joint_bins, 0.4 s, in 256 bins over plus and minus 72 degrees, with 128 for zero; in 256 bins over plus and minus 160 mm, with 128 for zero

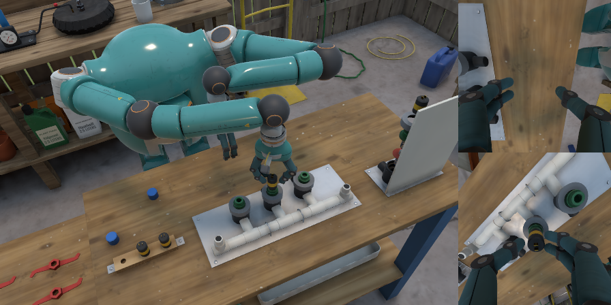R joints 122 0 -68 42 92 -96 -164, 485 194 979, 0 0 -100, -62 -78 -1, 31, tips 0 -24 145, 12 24 146, -12 23 146. L joints 101 63 -60 139 -77 93 -82, 306 122 969, -1 -1 -100, -100 3 1, 67, tips 0 43 145, 12 -42 147, -12 -42 147. Torso joints 432. Base. Camera 1011 -71 1725, -65 19 -73, 37 93 -9

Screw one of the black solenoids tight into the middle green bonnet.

128 128 128 128 128 128 130 42 128 133 128 128 124 128 128 124 128 128 128 128 128 128 128 128 136 128 128 128 128 128 128 128 128 128 128 128 128 128
